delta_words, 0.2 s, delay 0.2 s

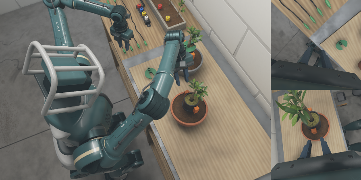R 130 876 494, 18 89 -43, -93 1 -37, 30. L -144 932 750, -2 100 -9, 83 -4 -56, 34. Base. Camera 1922, -8 88 46, 100 9 0

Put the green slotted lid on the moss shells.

R left 4 down 2 away 12 tipaway 6 tipleft 3 L right 86 down 38 near 38 tipnear 12 ccw 15 tipleft 6 B500500500
